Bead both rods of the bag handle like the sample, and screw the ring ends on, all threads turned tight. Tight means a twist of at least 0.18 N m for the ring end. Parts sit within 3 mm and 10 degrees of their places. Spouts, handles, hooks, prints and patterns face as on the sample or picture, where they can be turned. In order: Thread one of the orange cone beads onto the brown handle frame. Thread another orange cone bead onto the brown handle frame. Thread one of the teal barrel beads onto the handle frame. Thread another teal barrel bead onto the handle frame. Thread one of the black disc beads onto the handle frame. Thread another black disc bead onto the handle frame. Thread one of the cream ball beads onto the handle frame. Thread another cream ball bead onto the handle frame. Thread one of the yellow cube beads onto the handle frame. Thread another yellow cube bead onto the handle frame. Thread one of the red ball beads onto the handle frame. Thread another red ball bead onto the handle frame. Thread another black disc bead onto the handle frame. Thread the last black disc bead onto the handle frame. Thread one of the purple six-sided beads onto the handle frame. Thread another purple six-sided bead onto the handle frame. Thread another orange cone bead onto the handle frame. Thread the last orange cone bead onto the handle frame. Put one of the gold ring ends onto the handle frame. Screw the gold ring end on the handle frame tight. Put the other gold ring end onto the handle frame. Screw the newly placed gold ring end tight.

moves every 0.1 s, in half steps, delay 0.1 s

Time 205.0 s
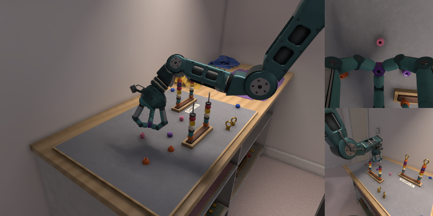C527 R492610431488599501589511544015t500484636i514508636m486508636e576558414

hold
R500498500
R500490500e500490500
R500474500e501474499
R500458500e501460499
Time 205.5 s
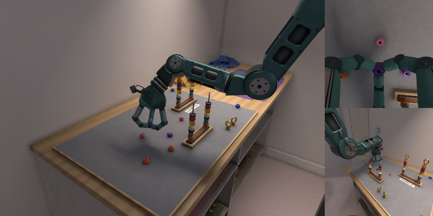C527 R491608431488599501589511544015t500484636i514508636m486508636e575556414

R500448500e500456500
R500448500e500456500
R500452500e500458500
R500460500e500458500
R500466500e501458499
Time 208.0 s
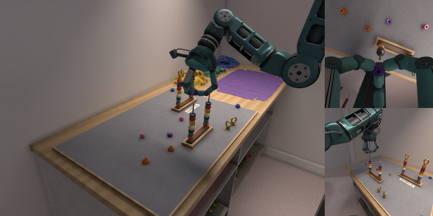C527 R529575427488599497570511570015t500484636i514508636m486508636e598545406

hold
hold
R500504500499490499500
R500506500499482499500
R499508501499478499500
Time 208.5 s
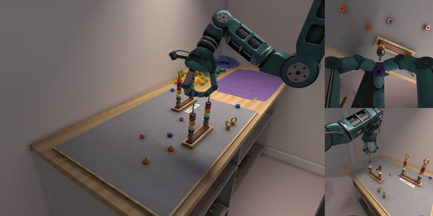C527 R529576427489599496567510573015t500484636i514508636m486508636e598545406

R500508500499480499500
R500510500499488499500
R500514500
R500516500
R501518499
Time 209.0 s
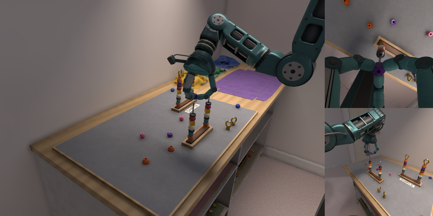C527 R529579427490599494559511580015t500484636i514508636m486508636e596545408

R500518500
R500518500
R500516500
R500520500
R500526500m504497497
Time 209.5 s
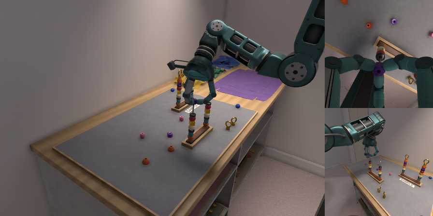C527 R529584427490599494559510580015t500484636i514508636m486508636e597545407

R500532500
R500536500
R500536500
R500522500
hold
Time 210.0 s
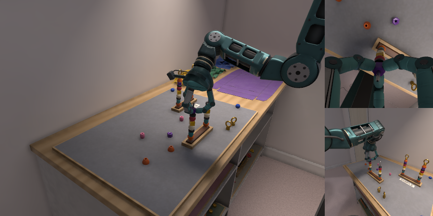C527 R529592427490599494559510580015t500484636i514508636m486508636e598545406

hold
Rt500502499i497498499m503497498
Rt500501500i499499500m501499500
Rt500499500i501500500m499500500
Rt500498500m499501500
Ri502501499m498501499
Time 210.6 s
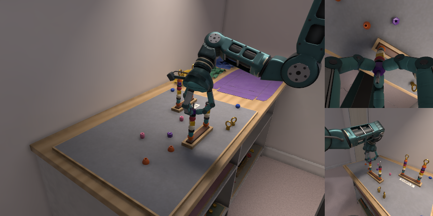C527 R529592427490599494559510580017t500483636i514508636m485508637e599545406

Rt500497500i502501500m498501500
Rt500494500i505503500m495503500
Rt500493500i506504500m494503500
Ri505503500m495503500
hold
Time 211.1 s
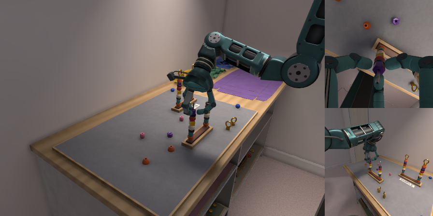C527 R529592427490599494559510580029t500476636i520511636m480511636e599545406

hold
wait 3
R500494500
R500478500
R499460501501502499500
R488446508500504497500
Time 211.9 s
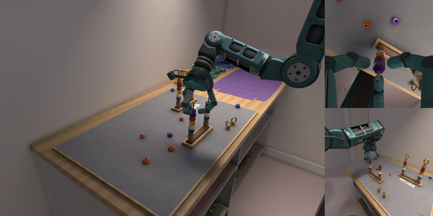C527 R529589427490599494559510580033t500475636i521512636m478513636e598545407

R473440518499506496500
R447454534498506494500
R428480548499508493500
R428520548499508493500
R442554538500508494500
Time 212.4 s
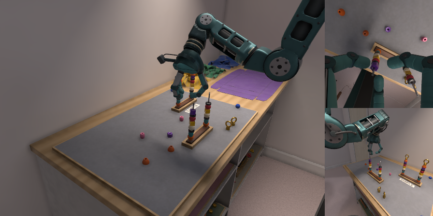C527 R517579434495600494564508576033t500475636i521512636m478513636e583541417

R466584522500508494500
R484604512500508494500
R496614504499508496500
R500612500500510497500
R501590501502508496500
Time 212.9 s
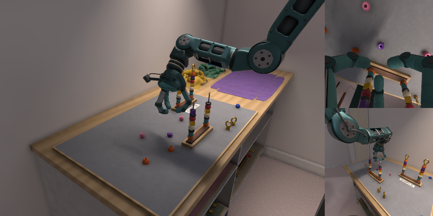C527 R511603439500600493570505571033t500475636i521512636m478513636e577539420

R503564500
R500532500500502500500
hold
hold
hold
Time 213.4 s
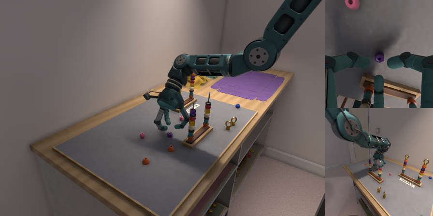C527 R511615439502600493572503569033t500475636i521512636m478513636e576538421

R500516500
R499532499
R499540499
R500538500
R499530501
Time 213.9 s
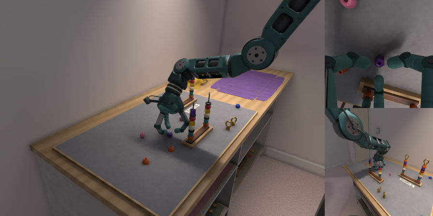C527 R511621439502600493572504569033t500475636i521512636m478513636e573537422

R500518500
R500508500
hold
R500500500
Ri501500501
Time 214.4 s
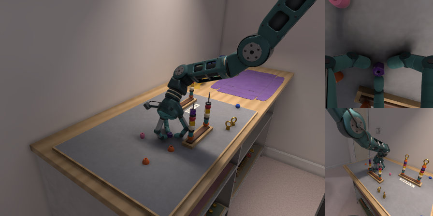C527 R511625439501600493572504569033t500475636i521512636m478513636e571536423

Rt500504500i498499500m502499500
Rt500506500i496498500m504498500
Ri496498500
Rt500504500i496498500m504498500
Rt500503500i496498500m504498500
Rt500503500i496498500m504498500
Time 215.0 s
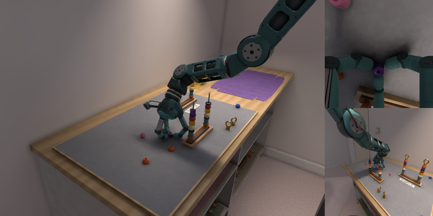C527 R511625439501600493572504569024t500481636i518510636m482510636e571536423

Rt500503500i496498500m504498500
Rt500504500i500500501m501500500
Rt500500499i498499498m502499498
Rt500501498i496498497m504497497
R500498500
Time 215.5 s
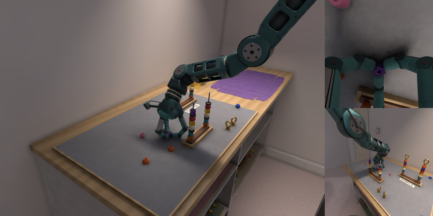C527 R511624439501600493572504569017t500484636i515509636m485509636e571536423

R500482500t500503499i495497498m504498498
R503466503500502500500i496498498
R510450515500506500500
R521442530500510500500t500502499
R530430546500514500500
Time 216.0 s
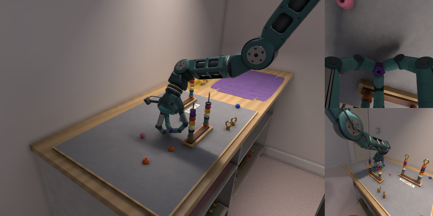C527 R512618440501600493573504568015t500484636i514508636m486508636e575538421

R536424556500516500500
R543418558501518499500
R548416551500518497500
R553414536499518499500
R558412523500518500500
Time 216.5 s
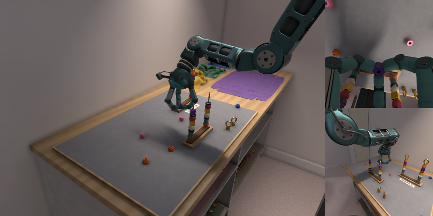C527 R521598453500600494582504556015t500484636i514508636m486508636e584541421

R566414505501518499500
R568416493500516497500
R569422481499516499500
R568432477499516499500
R555460478499514499500
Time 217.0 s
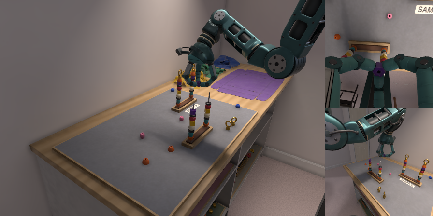C527 R538576454499600494590504543015t500484636i514508636m486508636e593543417

R539490484499510499500
R519520491499508499500
R506534498499506499500
R500528500
hold
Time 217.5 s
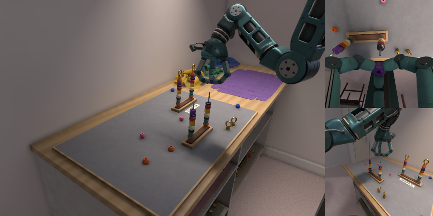C527 R547575451499600493594503534015t500484636i514508636m486508636e599545410

hold
hold
R499500501500510500500
R499502501500520500500
R500504500500524500500
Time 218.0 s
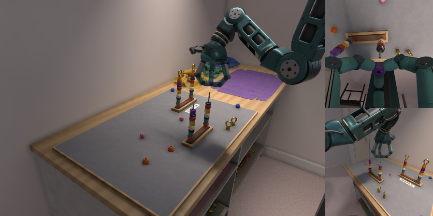C527 R547576451499600493595503532015t500484636i514508636m486508636e599545410

R500504500501524501500
R500504500501524501500
R500504500500524500500
R500504500500524500500
R499504501500522500500
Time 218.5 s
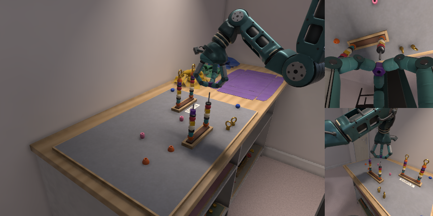C527 R547577451497600494600504508015t500484636i514508636m486508636e602545406

R500508500500514500500
R500514500
R500518500
R500518500
R500518500
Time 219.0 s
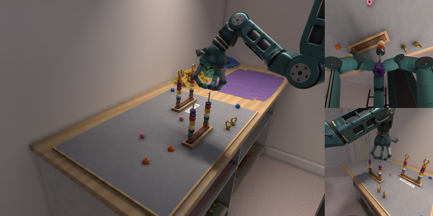C527 R547580451496600494600504500015t500484636i514508636m486508636e603545404

R500516500
R500516500t500502498i496497497m503498499
R500520500
R500526500
R500532500
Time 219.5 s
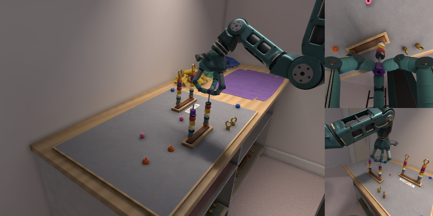C527 R547584451496600494600504500015t500484635i514508636m486508636e604545403

R500538500
R500536500
R500522500
hold
hold
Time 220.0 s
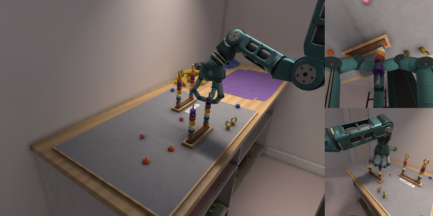C527 R547593451496600494600504500015t500484635i514508636m486508636e605545402

hold
Rt500501500i498498499m501499499
Rt500501500i499500500m501500500
Rt500499500i501500500m499500500
Rt500498500i502501500m498501500
Rt500497500m498501500
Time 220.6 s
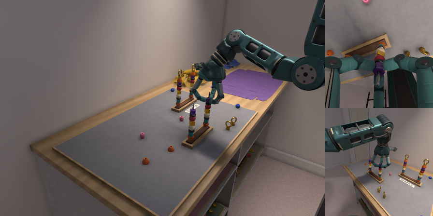C527 R547592451496600494600504500017t500483636i515508636m485509636e605545401

Rt500497500i503502500m497502500
Rt500492500i507504500m493504500
hold
hold
hold
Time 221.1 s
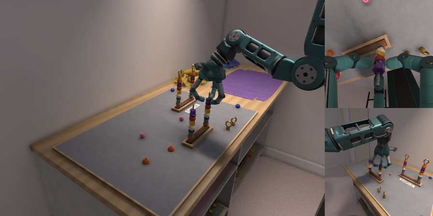C527 R547592451496600494600504500031t500476636i520512636m479512636e605545402

hold
Rt500499501
hold
R500498500
R500488500
R500470500
R494458500501498499500
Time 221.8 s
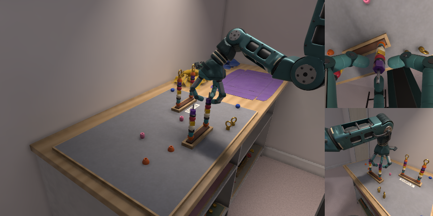C527 R547590451496600494600504500036t500473637i522513636m477513636e605545402

R483454499
R456468499501496499500
R421492498501494499500
R397514495501492499500
R390526496501492501500
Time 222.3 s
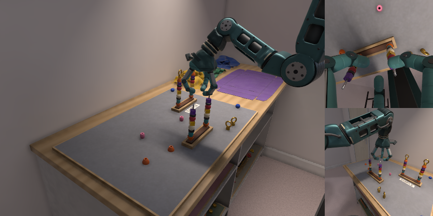C527 R533585450498600496600502504036t500473637i522513636m477513636e597545409

R390532493501492501500
R392536486503494500500
R398538473503494500500
R408542459501492501500
R420542443501492501500
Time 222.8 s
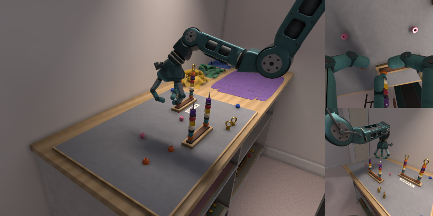C527 R508593446499600497599501510036t500473637i522513636m477513636e583542415

R434542425501494501500
R451540412503494500500
R466540402503492500500
R477538395501492501500
R485538393501492501500
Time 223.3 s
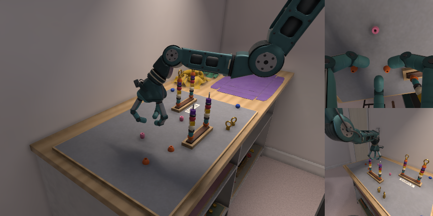C527 R493604422500600499598500518036t500473637i522513636m477513636e574540410

R488536396501492501500
R486538400503494500500
R489536421500494500500
R493534453500496500500
R500524482
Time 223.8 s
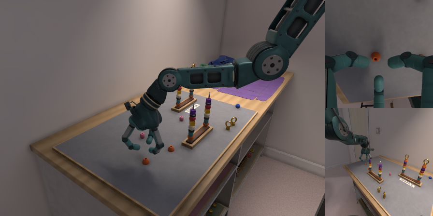C527 R490614400500600501597500523036t500473637i522513636m477513636e571539403

R499510496
R501502501
hold
hold
R500516500
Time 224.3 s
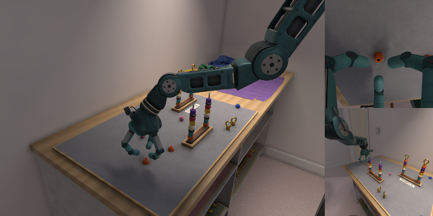C527 R490615400500600500597500523036t500473637i522513636m477513636e571539403

R500532500
R500540500
R500538500
R500528500
R500518500
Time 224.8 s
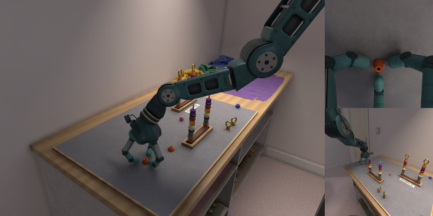C527 R490624400500600500597500523036t500473637i522513636m477513636e566537403

R500508500
hold
hold
Rt500506500i496497500m505497500
Rt500510500i492495500m509495500
Rt500502499i498499499m502499499
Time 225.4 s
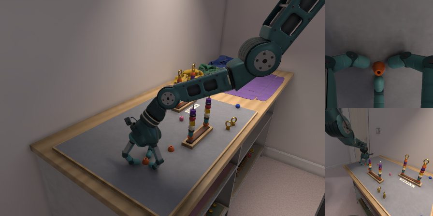C527 R490625400500600500597500523031t500476636i521512636m479512636e566536403

Rt500502499i496498498m504498498
R500490500t500502499i497498498m503498498
R500470500
R503448503
R512432508t500499501i502501502m498501502
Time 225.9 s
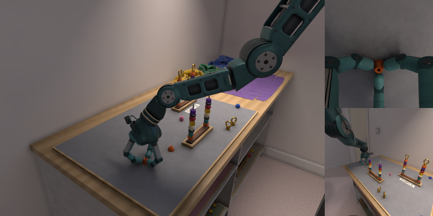C527 R490622400500600500597500523019t500482635i515509634m485509634e568537403

R512450508t500499501i502501502m498501502
R507480505t500501500i499499500m501499500
Rt500502501i498499501m502499501
Rt500502499i498499499m502499499
Rt500500501i501500501m499500501
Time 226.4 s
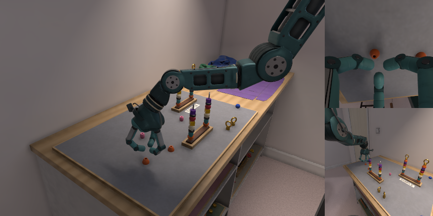C527 R492613401500600500597500523017t500483636i515508635m485508635e574540403

Rt500501500i499500500m501499500
Rt500498501i502501501m498501501
R497502497t500493500i507504501m494504501
R491508492t500490500i509505501m491505501
R489520494m493504500
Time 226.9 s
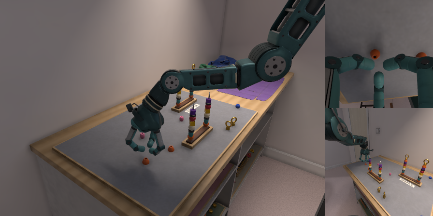C527 R492613400500600500597500523024t500479637i517510636m483510637e572539403

R495536497
R499542499t500499500
R500542500
R501534501
R501522501
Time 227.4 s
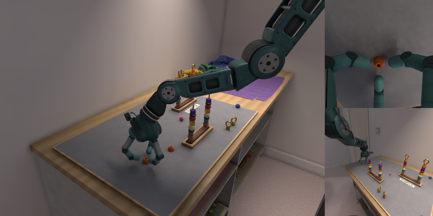C527 R490623400500600500597500523036t500473637i523513637m477513636e567537403

R500512500
hold
R500500500
hold
Rt500502500i499499500m501499500
Rt500506500i494497500m506497500
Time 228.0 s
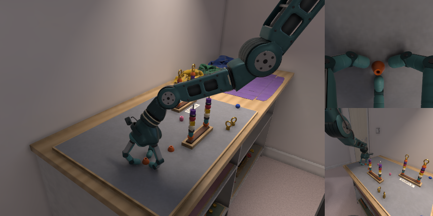C527 R491625400500600500597500523036t500474636i523513637m477513636e566537403

Ri491495500m509495500
Ri495497500m504498500
Rt500503500i495497500m504497500
Rt500503500
Rt500503500
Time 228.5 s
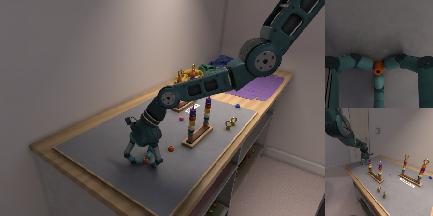C527 R491625400500600500597500523021t500480637i516509637m484509637e566537403

Rt500500499i498499499m501499499
Rt500501498i496498497m504498497
Ri495497496m505497496
Rt500503498i495497497m505497497
R500498500
R500496500
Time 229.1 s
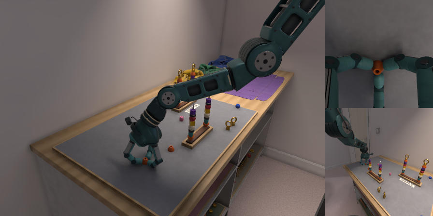C527 R491625400500600500597500523019t500480636i514508636m485508636e566537403

R500492500
R500488500m504497498
R500486500
R500484500
R500486500
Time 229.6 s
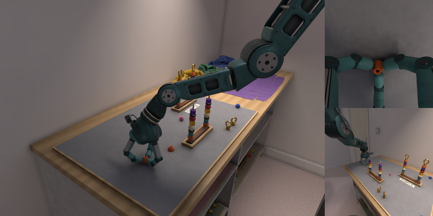C527 R491622400500600500597500523019t500480636i514508636m485508636e568537403

hold
hold
hold
R500482500
R501462501
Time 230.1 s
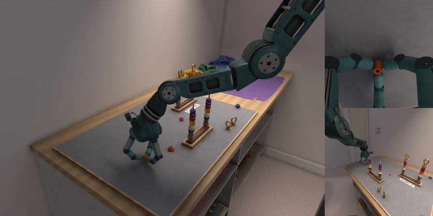C527 R491620400500600500597500523018t500480636i514508636m485508637e569538403

R515442511
R534430523
R552424534
R561426542499498499500i496497498m504496497
R567428545i496497498m504496497
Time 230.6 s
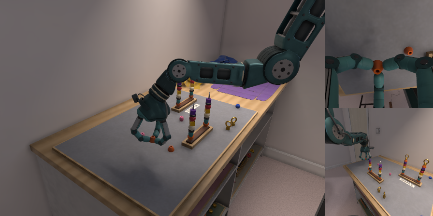C527 R500602406499600500597500524018t500480636i514508636m485508637e583543404

R568430547i496497498m504496497
R569432548i496497497m504496497
R569432548i497496497m504496497
R571434550i497496497m504496497
R569436551i497496497m504496497
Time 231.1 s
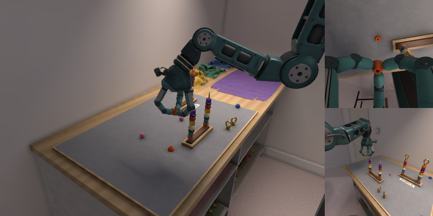C527 R518584418499600500597501524018t500480636i514508637m485508637e596545405

R565442546i497496497m504496497
R556452539i497496497m504496497
R537480526i497496497m504496497
R516504512i497496497m504496497
R504510504i497496497m504496497
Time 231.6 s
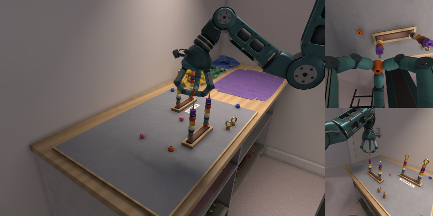C527 R530575427500600500597500524018t500480636i514508637m485508637e600545404

Ri497496497m504496497
Ri497496497m503496497
Ri497496497m503496497
R500502500i497496497m503496497
R501510501i497496497m503496497
R503520503i497496497m503496497
